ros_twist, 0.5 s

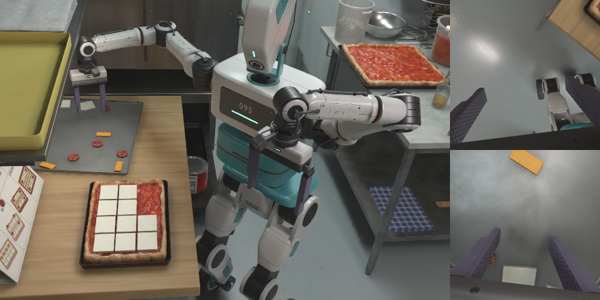R 223 -661 52, 2 1 -100, 90 -44 1, 79. L 406 286 304, 0 0 -100, 0 -100 0, 128. Base. Camera 1241 739 1114, -65 -48 -59, -63 77 7

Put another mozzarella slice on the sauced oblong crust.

right_twist: {linear: {x: -0.073, y: -0.158, z: -0.012}, angular: {x: 0.01, y: 0.02, z: 0.07}}
right_gripper: {position: 0.079}
left_twist: {linear: {x: 0.000, y: 0.000, z: 0.000}, angular: {x: 0.00, y: 0.00, z: 0.00}}
left_gripper: {position: 0.128}
cmd_vel: {linear: {x: 0.000, y: 0.000}, angular: {z: 0.000}}
